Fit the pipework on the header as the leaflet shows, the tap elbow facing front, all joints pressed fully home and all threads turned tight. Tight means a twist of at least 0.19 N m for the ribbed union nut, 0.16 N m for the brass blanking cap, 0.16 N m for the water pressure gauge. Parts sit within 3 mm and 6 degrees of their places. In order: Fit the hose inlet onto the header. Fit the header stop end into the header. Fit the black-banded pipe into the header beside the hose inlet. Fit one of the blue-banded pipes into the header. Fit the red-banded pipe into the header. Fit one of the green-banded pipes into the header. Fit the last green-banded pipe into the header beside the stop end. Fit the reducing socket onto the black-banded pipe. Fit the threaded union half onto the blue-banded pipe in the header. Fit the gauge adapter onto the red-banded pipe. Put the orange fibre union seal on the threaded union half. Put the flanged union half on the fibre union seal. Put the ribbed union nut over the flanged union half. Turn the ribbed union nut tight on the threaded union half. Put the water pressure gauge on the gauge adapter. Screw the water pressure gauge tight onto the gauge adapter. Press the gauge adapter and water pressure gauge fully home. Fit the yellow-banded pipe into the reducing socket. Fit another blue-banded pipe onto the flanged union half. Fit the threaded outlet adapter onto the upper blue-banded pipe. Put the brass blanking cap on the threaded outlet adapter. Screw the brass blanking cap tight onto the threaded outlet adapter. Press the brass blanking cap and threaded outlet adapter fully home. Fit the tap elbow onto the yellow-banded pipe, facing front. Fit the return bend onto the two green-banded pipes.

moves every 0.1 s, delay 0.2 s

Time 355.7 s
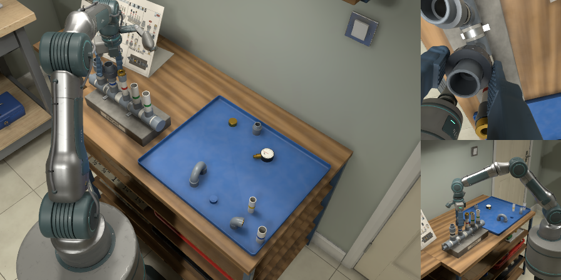C551 R420757535499600499597501523055e416662446

hold
R500504498
R499501498
hold
R499501498500500499510
R500501498500500500507
hold
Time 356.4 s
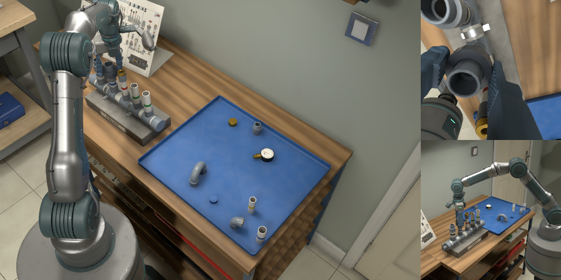C551 R420757535500600499597500523055e415662445

hold
hold
hold
R500497499
R501494499
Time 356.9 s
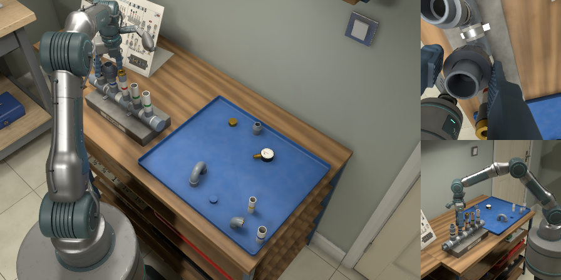C551 R420758535500600499597500524062e415662446

R502490499
R502481499
R501472499500500500483
R500467498
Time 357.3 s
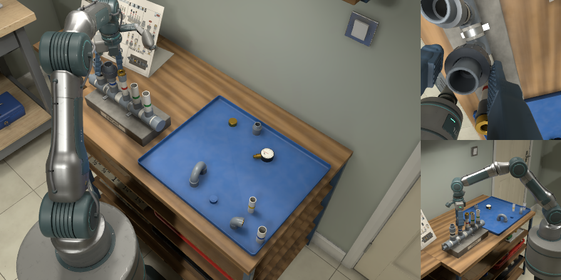C551 R420755535500600499597500524062e416662445

R497467497500500500463
R483475494
R470485492500500500479
R475497493
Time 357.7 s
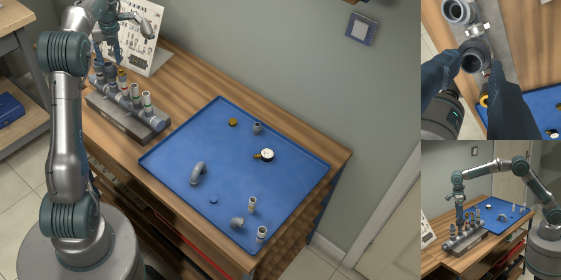C551 R418743534500600499597500523025e415659442

R489503496
R500505499
R501502499
hold
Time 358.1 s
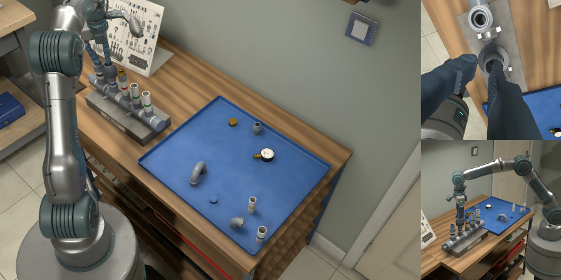C551 R412743533500600499597500523020e412658441

hold
hold
R500490498
R502481497500498500510
R509476494500492501500
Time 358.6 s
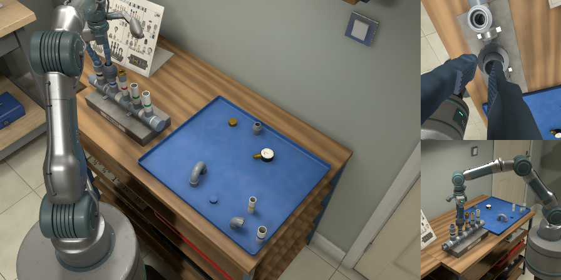C551 R412743533500600499597500523020e412658440

R518480490499486502520
R524491488499482502500
R525501487499480502511
R524507486499480502500
